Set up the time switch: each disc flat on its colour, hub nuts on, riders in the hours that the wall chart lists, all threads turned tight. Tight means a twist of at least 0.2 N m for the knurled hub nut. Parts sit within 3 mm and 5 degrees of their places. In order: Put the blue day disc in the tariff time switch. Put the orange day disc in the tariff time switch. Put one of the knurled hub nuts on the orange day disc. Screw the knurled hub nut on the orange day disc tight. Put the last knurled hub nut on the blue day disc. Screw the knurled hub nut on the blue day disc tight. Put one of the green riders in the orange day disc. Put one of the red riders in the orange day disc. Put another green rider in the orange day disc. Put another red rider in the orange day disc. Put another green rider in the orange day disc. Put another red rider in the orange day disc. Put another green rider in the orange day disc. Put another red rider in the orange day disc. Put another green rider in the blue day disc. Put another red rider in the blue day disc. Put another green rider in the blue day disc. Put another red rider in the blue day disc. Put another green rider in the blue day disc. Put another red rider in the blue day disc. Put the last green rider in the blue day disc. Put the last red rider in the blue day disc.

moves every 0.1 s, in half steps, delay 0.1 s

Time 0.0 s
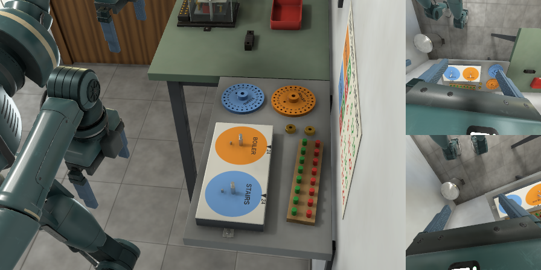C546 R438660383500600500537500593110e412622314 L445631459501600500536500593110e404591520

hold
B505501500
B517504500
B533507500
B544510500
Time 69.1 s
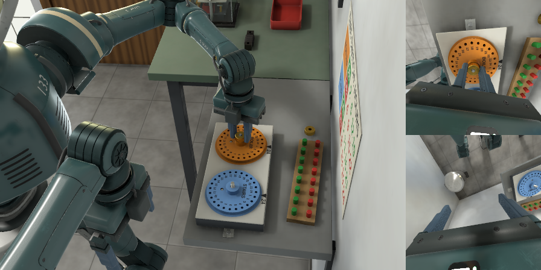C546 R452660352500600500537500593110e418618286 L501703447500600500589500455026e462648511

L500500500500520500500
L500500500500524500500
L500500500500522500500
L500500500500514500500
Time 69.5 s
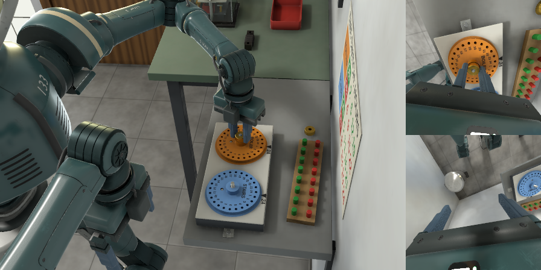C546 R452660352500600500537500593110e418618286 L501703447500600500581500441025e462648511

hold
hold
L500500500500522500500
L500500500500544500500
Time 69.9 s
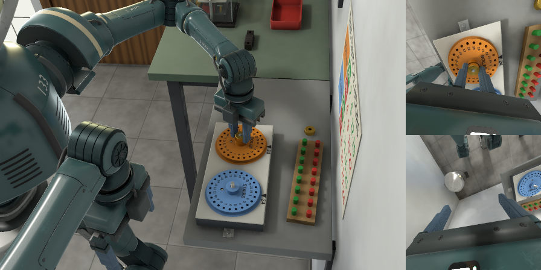C546 R452660352500600500537500593110e418618286 L501703447500600500579500438025e462648511

L500500500500500500500
hold
hold
hold
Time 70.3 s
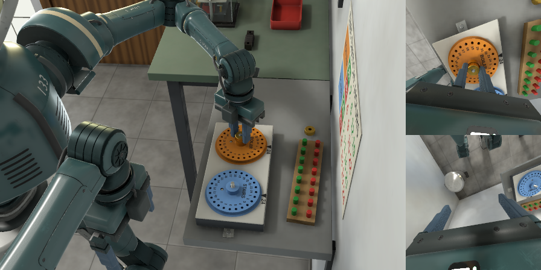C546 R452660352500600500537500593110e418618286 L501703447500600500576500435025e462648511

hold
L500500500500500500500
L500500500500512500500
L500500500500524500500
L500500500500532500500
L500500500500530500500
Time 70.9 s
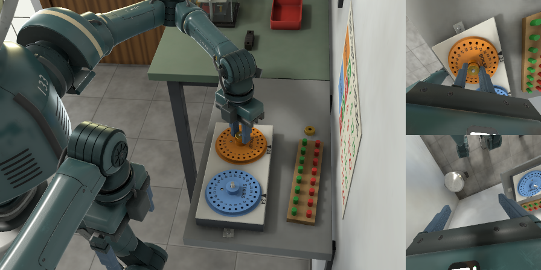C546 R452660352500600500537500593110e418618286 L501703447500600500566500425026e462648511

L500500500500518500500
L500500500500508500500
hold
hold
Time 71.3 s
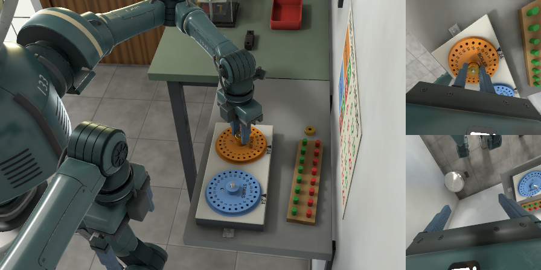C546 R452660352500600500537500593110e418618286 L501703447500600500559500420026e462648511

L500500500500508500500
L500500500500518500500
L500500500500522500500
L500500500500520500500
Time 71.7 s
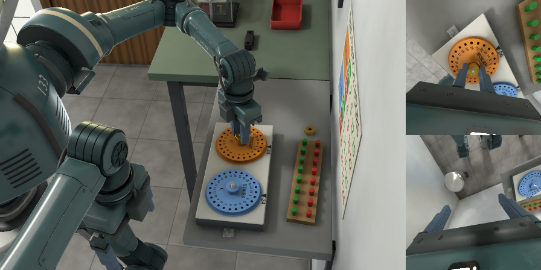C546 R452660352500600500537500593110e418618286 L501703447500600500551500414026e462648511

L500500500500512500500
hold
hold
L500500500500522500500
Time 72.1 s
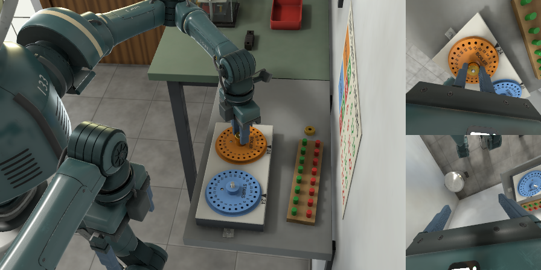C546 R452660352500600500537500593110e418618286 L501703447500600500546500411026e462648511

L500500500500544500500
L500500500500552500500
L500500500500496500500
hold
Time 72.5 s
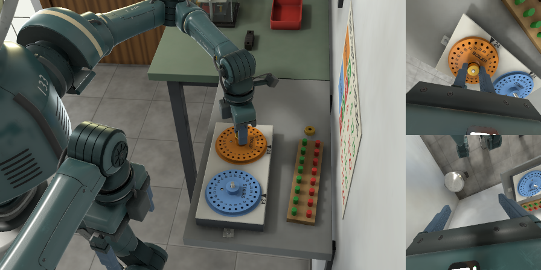C546 R452660352500600500537500593110e418618286 L501703447500600500523500403026e462648511

hold
hold
hold
L500500500500510500500
L500500500500522500500
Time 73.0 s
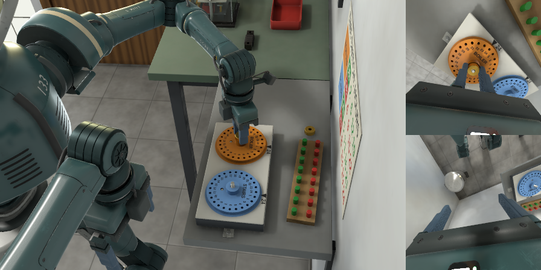C546 R452660352500600500537500593110e418618286 L501703447500600500531500405025e462648511

L500500500500530500500
L498500499500530500500
L500500500500518500500
L500500500
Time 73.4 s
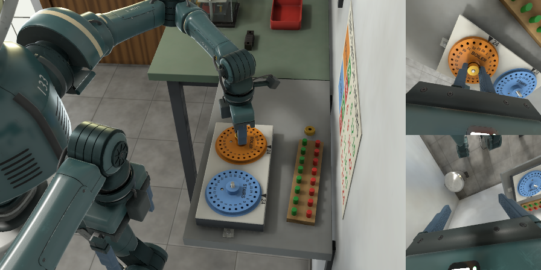C546 R452660352500600500537500593110e418618286 L501703447500600500514500401026e462648511

L500500500500502500500
hold
L500500500500504500500
L500500500500518500500
L500500500500530500500
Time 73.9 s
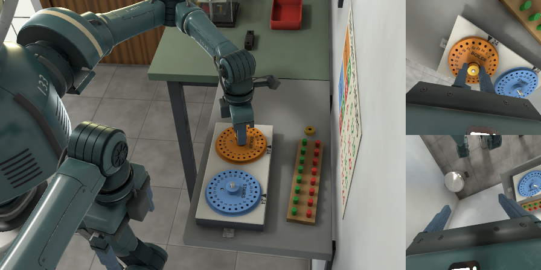C546 R452660352500600500537500593110e418618286 L501703447500600500511500401026e462648511

L500500500500522500500
hold
hold
L500500500500512500500
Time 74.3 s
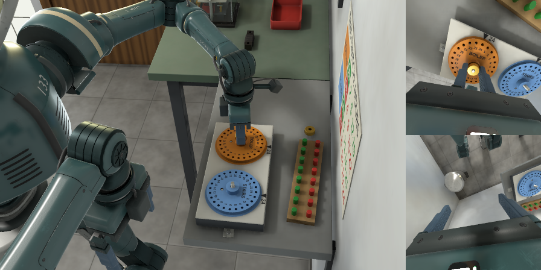C546 R452660352500600500537500593110e418618286 L501703447500600500498500400026e462648510

L500500500500524500500
L500500500500528500500
L500500500500524500500
L500500500500516500500
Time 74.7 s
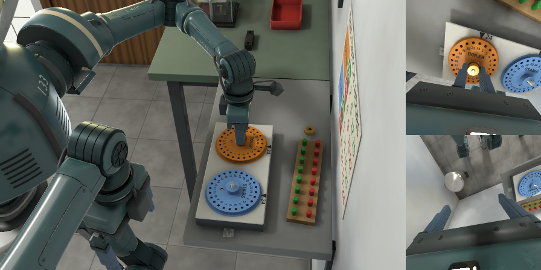C546 R452660352500600500537500593110e418618286 L501703447500600500485500401026e462648510

hold
hold
L500500500500502500510
L500500500500502500508
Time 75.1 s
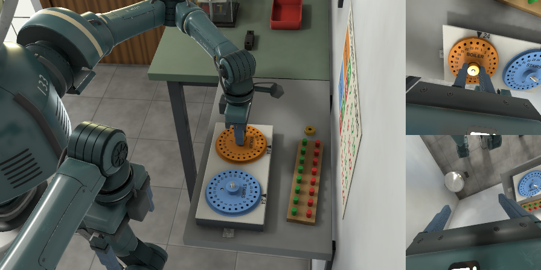C546 R452660352500600500537500593110e418618286 L501703447500600500478500402025e462648510

hold
hold
L500498500
L500486500
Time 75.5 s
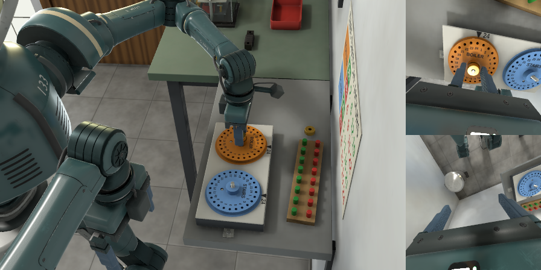C546 R452660352500600500537500593110e418618286 L501703447500600500478500403033e462648510

L502472501500508500500
L504456501501544503500
L511444506502584505500
L533446514504602506500
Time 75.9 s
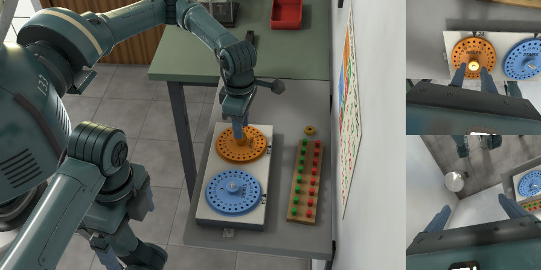C546 R452660352500600500537500593110e418618286 L502694447498600501447500415033e464646510

L554458521506606506500
L568478523507608505500
L576498526508608503500
L578516527508608501500e520496479
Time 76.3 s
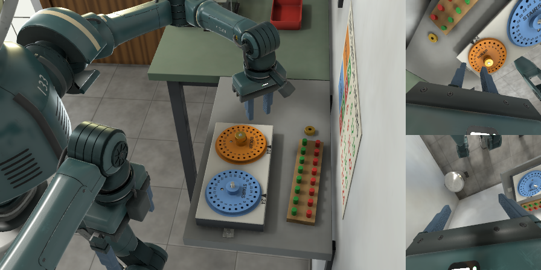C546 R452660352500600500537500593110e418618286 L514688451498600507405500470033e468645506

L576528526509606499500
L574534525508606496500
L572540523508608496500
L571546522506608494500
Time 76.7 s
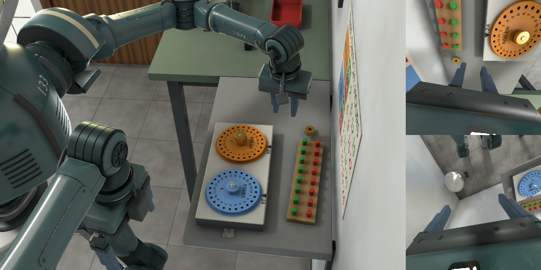C546 R452660352500600500537500593110e418618286 L532696458508599512417499556033e472646501

L566550518505608493500
L555550513505608491500
L542548508503600491500
L523540506502562494500
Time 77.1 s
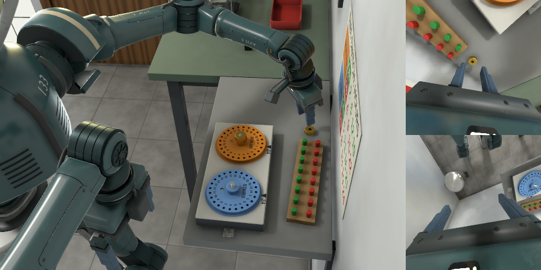C546 R452660352500600500537500593110e418618286 L544706461520598504482499598033e471648501

L509528503
L504518499
L503512499
hold
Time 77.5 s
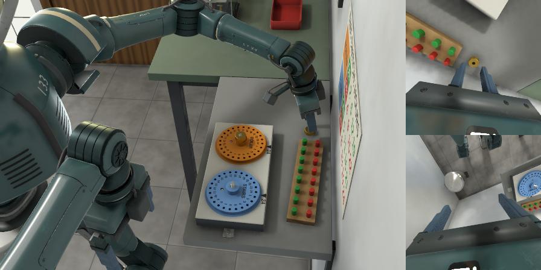C546 R452660352500600500537500593110e418618286 L546711462521598503491499600033e471649500

hold
hold
L498512499
L496524501
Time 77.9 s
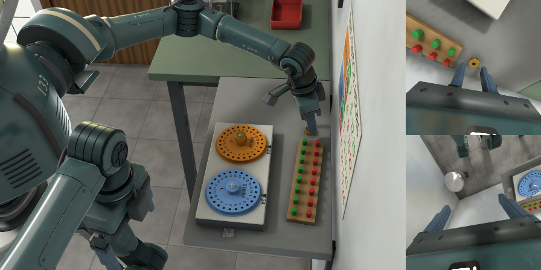C546 R452660352500600500537500593110e418618286 L546712462521598503491499600033e471650500

L496524501500502500500
L500518500
L500512500
L500506500
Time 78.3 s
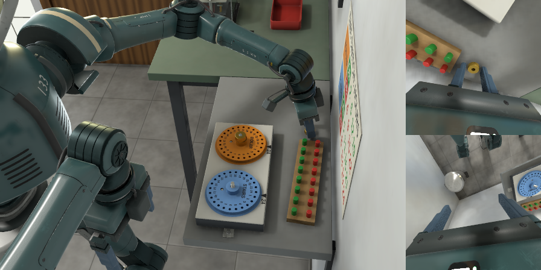C546 R452660352500600500537500593110e418618286 L545716462521598503492499600033e471651500

L500502500
L500500500500500500481
hold
hold
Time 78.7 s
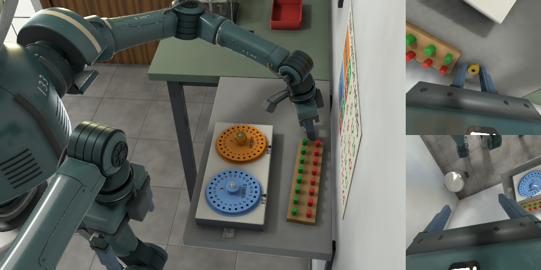C546 R452660352500600500537500593110e418618286 L545717462521598503492499600026e471651500

hold
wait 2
L500484500
L497466497500494500500
L482454483500472500500
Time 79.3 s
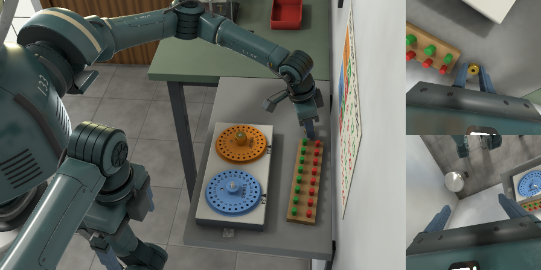C546 R452660352500600500537500593110e418618286 L545714462521598503491499600026e471650500

L466450465500450500500
L450452449500438500500
L439456439500436500500
L434462435500436500500
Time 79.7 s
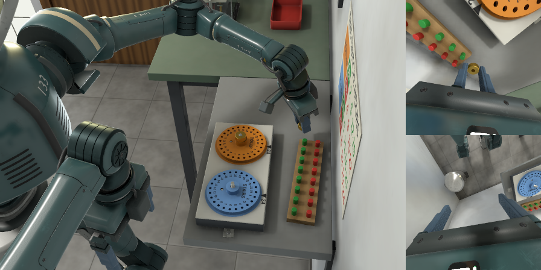C546 R452660352500600500537500593110e418618286 L538705455520598509461499592026e472649500

L432468432500436500500
L429472429497436501500
L429476429497436501500e525502458
L429480431500436500500e528488455
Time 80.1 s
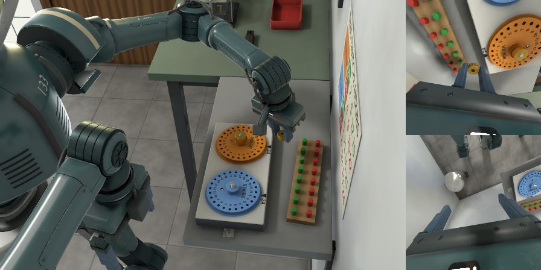C546 R452660352500600500537500593110e418618286 L523697439514598517422500563026e476650493

L427482428500434500500e532474452
L426486428499434502500e530470449
L427492428499436502500e528464450
L436500435500436500500e524466449
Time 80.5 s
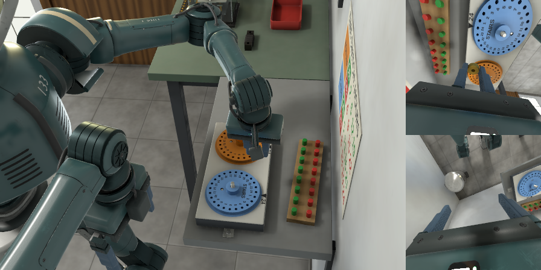C546 R452660352500600500537500593110e418618286 L507693423504598521402500519026e483646483

L446508448500434500500e518470455
L462516464500434500500e510488472
L476520477498440499500e504502489
L489518490498462499500e500508500
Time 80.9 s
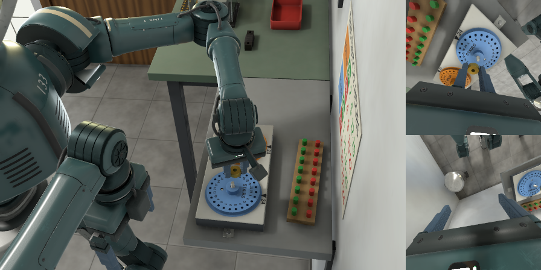C546 R452660352500600500537500593110e418619286 L495696411493598520406500465026e487640473

L499510497
L500506500
hold
hold
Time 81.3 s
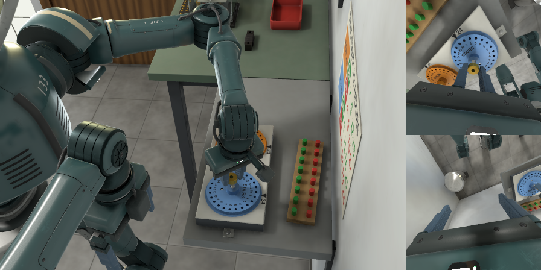C546 R452660352500600500537500593110e418618286 L494698410491598519411500455026e487641473

hold
L502500501
L503504497
L503508497
L501510498
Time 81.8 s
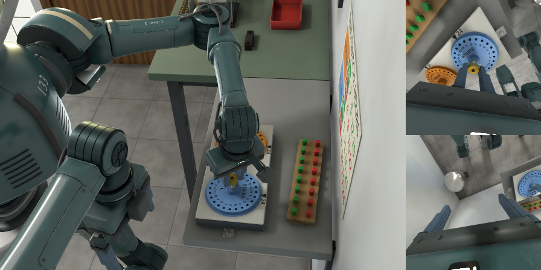C546 R452660352500600500537500593110e418619286 L495698410491598519411500455026e487641473

L500510500
L500510500
L500510500
L500510500
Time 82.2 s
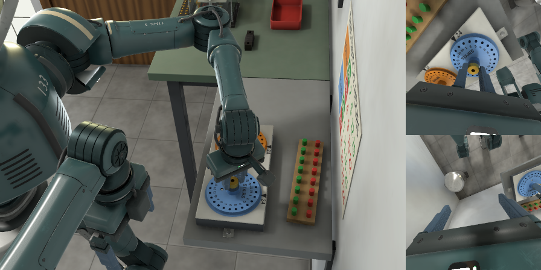C546 R452660352500600500537500593110e418619286 L495701410491598519411500455026e487642473

L500506500
hold
hold
L500502500500500500510
L500502500500500500507
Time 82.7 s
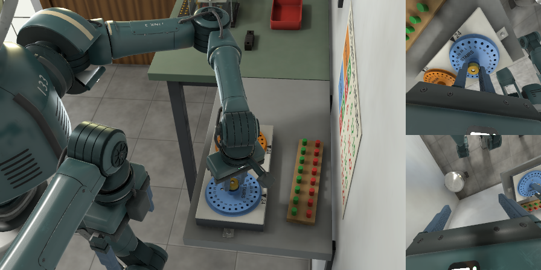C546 R452660352500600500537500593110e418618286 L495702409491598519411500455025e487643473

hold
hold
L500500500
L500500500492500497500
L500500500486500493500
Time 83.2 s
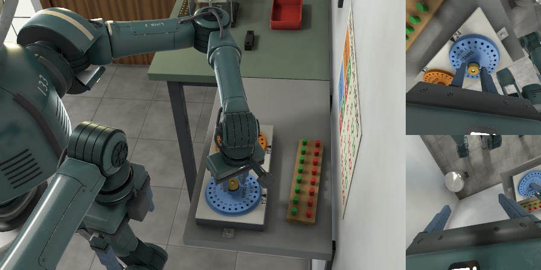C546 R452660352500600500537500593110e418619286 L495702409491598518411500455032e486643474

L499500502484500492500
L499502502484500492500
L500502500484500492500
L500500500486500493500
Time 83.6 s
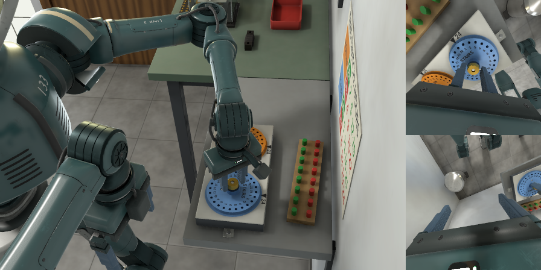C546 R452660352500600500537500593110e418619286 L495702410497600507411500455032e485643479

L500500500491500495500
hold
hold
L500500500500494500500
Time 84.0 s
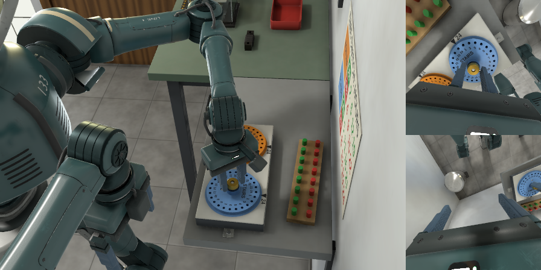C546 R452660352500600500537500593110e418619286 L495702410501600500411501455032e483644483

L500500500500460500500
L500500500500424500500
L500500500500410500500
L500500500500406500500
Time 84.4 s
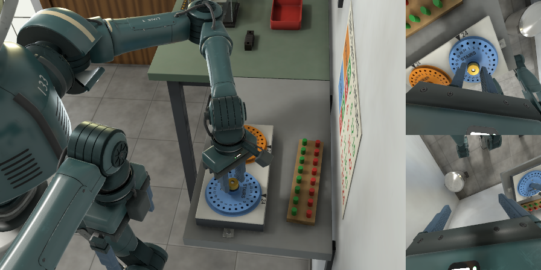C546 R452660352500600500537500593110e418619286 L495702410500600500427501431032e483644483

L500500500500406500500
L500500500500406500500
L500500500500406500500e500500500
L500500500500406500500
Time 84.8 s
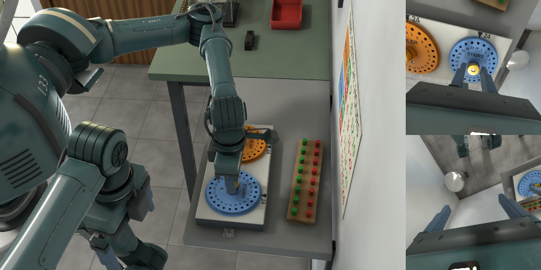C546 R452660352500600500537500593110e418618286 L495702410500600500499500400032e482646483

L500500500500406500500
L500500500500406500500
L500500500500406500500
L500500500500406500500
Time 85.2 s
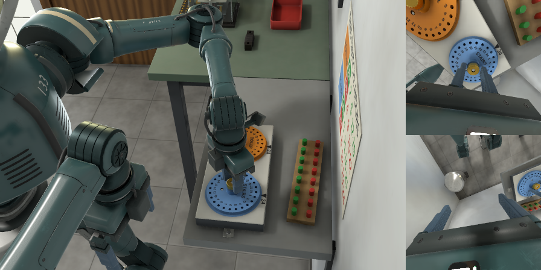C546 R452660352500600500537500593110e418618286 L495702410500600500558500418032e482647484

L500500500500406500500
L501500498500412500500
L500500500502446501500
L500500500
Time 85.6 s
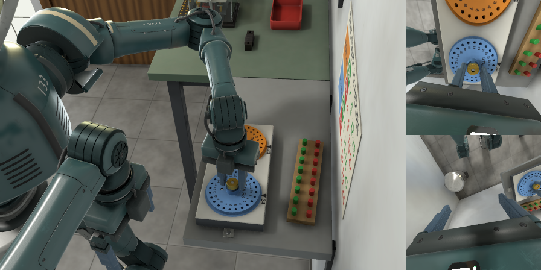C546 R452660352500600500537500593110e418618286 L495702410500600500598500480032e482649483

L500500500500498500500
L500500500500500500480
hold
hold
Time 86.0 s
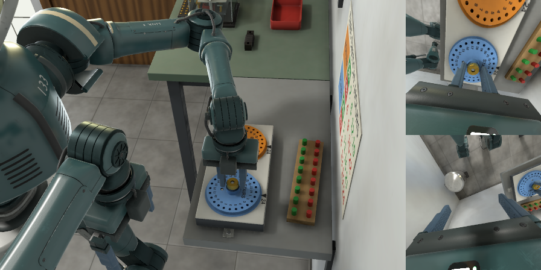C546 R452660352500600500537500593110e418618286 L495702410500600501599500483027e482650483

hold
L500500500498508499500
L500500500498546499500e502488501
L500500500500586500500
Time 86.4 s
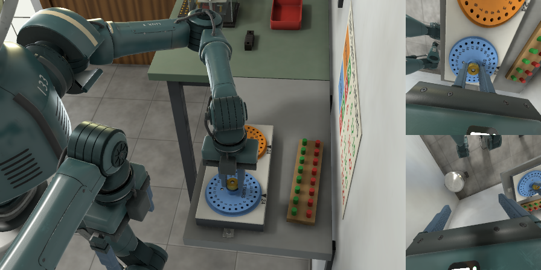C546 R452660352500600500537500593110e418618286 L495702410500600500598500481025e482649483

L500500500500604500500
L500500500500608500500
L500500500500608500500
L500500500500608500500
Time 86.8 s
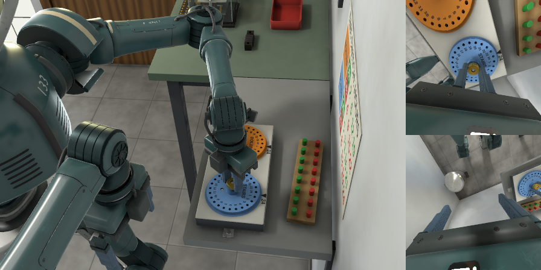C546 R452660352500600500537500593110e418619286 L495702410500600500552500415025e482647483

L500500500500608500500
L500500500500608500500e502486501
L500500500500610500500
L500500500500608500500
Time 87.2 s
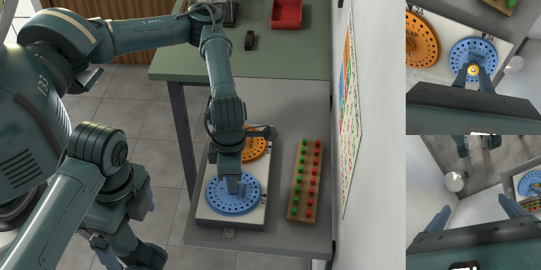C546 R452660352500600500537500593110e418618286 L495702410500600500483500401025e483645483

L500500500500608500500
L500500500499610502500
L500500500499608502500
L500500500500608500500
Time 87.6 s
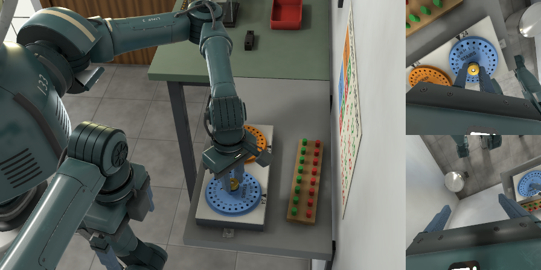C546 R452660352500600500537500593110e418618286 L495702410500600500411500454025e483644483

L500500500500608500500
L500500500500608500500e503486499
L500500500500610500500
L500500500500610500500
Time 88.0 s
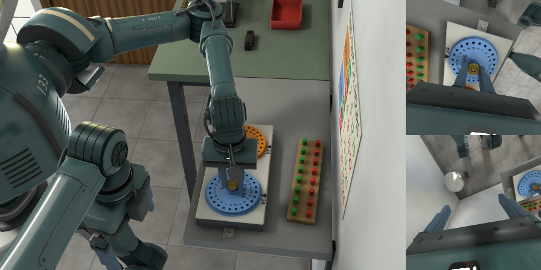C546 R452660352500600500537500593110e418618286 L495702410501600500403501524025e483643483

L500500500502608501500
L500500500502608501500
L500500500499608502500
L500500500499608502500
